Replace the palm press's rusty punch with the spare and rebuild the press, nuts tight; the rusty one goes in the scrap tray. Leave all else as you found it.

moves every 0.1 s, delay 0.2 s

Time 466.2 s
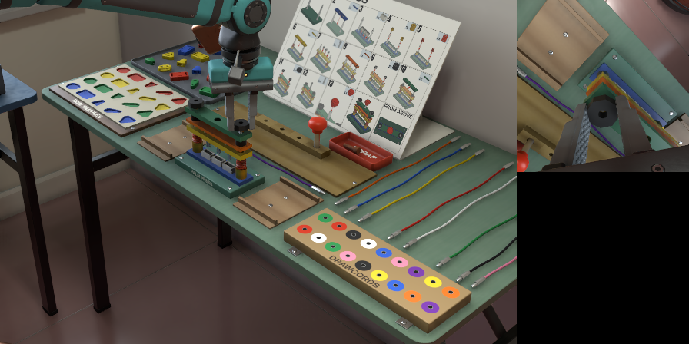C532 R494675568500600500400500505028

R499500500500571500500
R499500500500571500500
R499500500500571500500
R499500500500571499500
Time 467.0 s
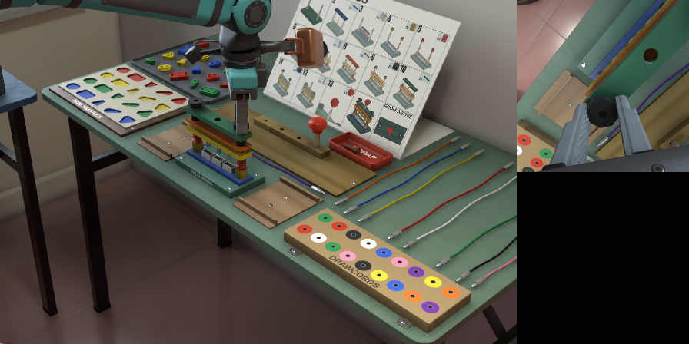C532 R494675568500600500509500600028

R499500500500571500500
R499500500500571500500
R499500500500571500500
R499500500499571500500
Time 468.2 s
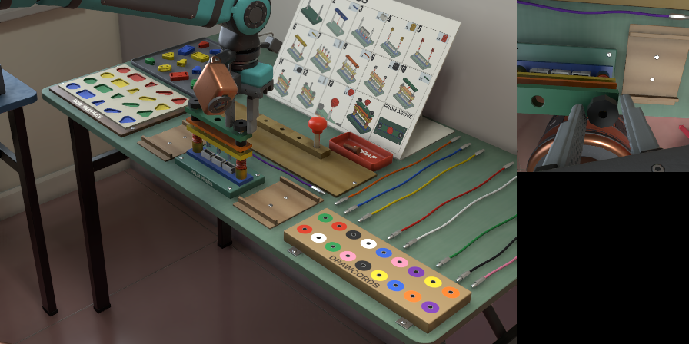C532 R494675568500600500584500445038

R500499499500496500500
R500499499500478500500
R499499500500457500500
R499498499500440500500
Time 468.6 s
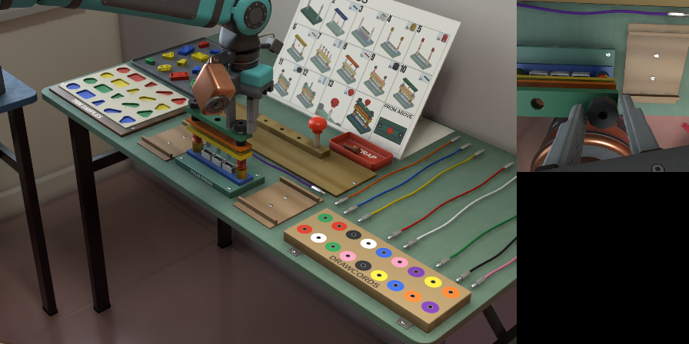C532 R494675568500600500586500449036

R499498499500433500500
R499498499500431500500
R499499500500431500500
R499499500500431500500
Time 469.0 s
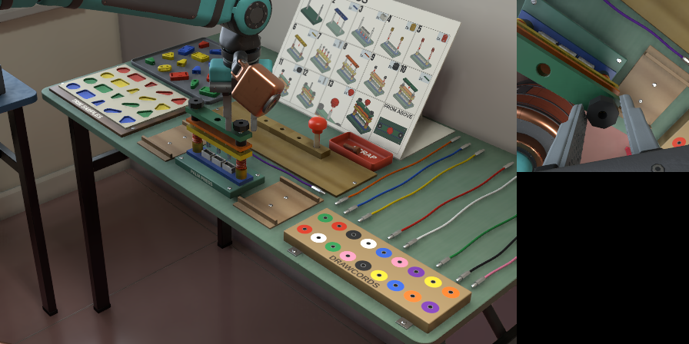C532 R494675568499600500598501518036

R499499500500432500500
R499499499501432500500
R499499499501432500500
R500499499501431500500
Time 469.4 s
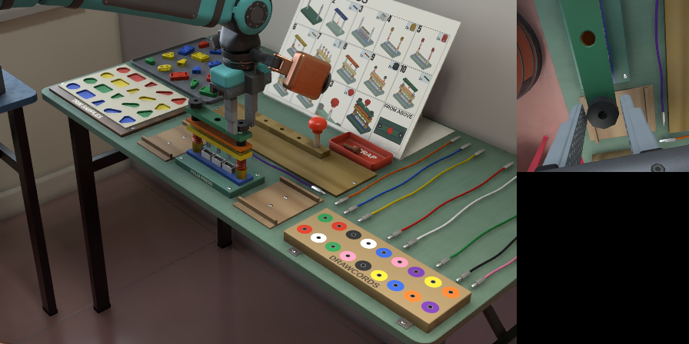C532 R494675568499600499557501582036

R500498500501431499500
R500498500501431500500
R499498500501431500500
R499499499500431500500
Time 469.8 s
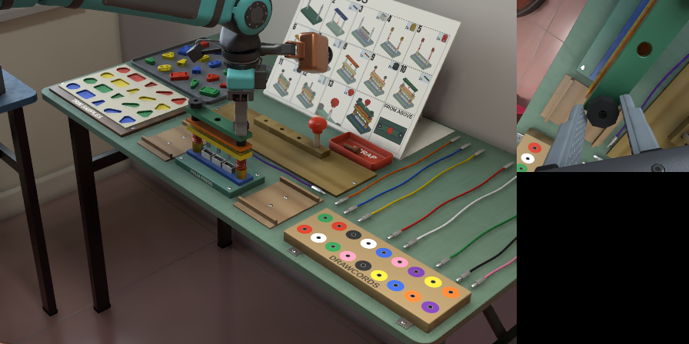C532 R494675568500600500482500598036

R499499499500432500500
R499499499500432500500
R499498500500432501500
R499499500500431501500
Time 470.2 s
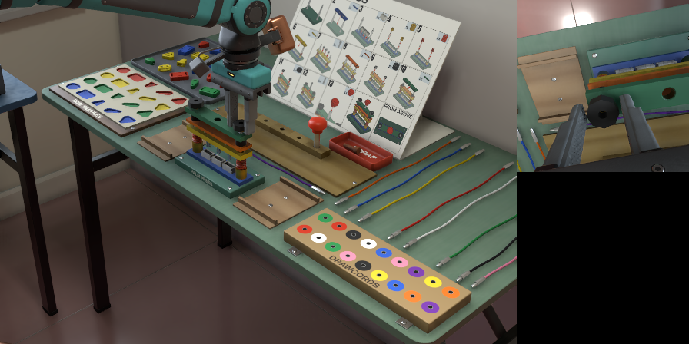C532 R494675568500600499418501557036

R499499500500431501500
R500499499501431501500
R500498499500431501500
R500498499500432501500
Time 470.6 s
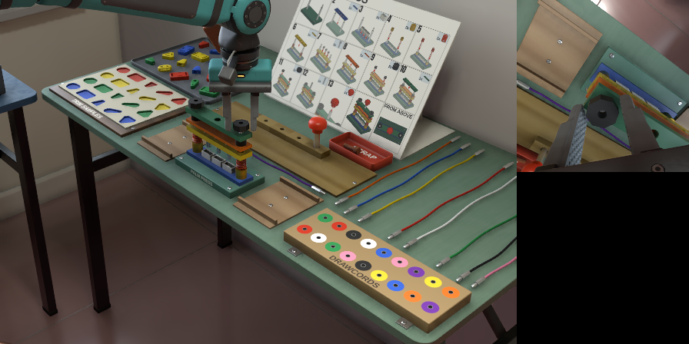C532 R494675568500600500402500482036

R499499500500432500500
R499499500500432500500
R499499499500431500500
R499498499499431500500
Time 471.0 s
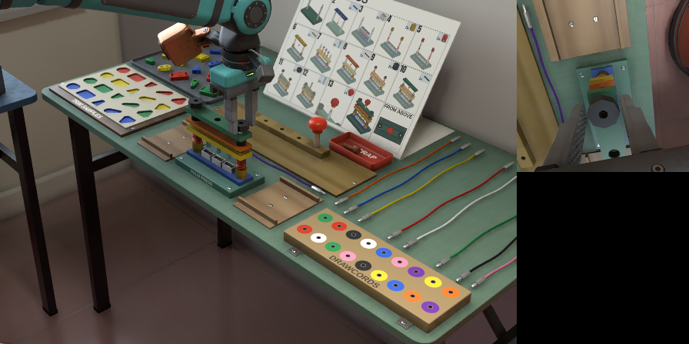C532 R494675568500600500443500418036

R499499499499435500500
R499499500499453500500
hold
hold
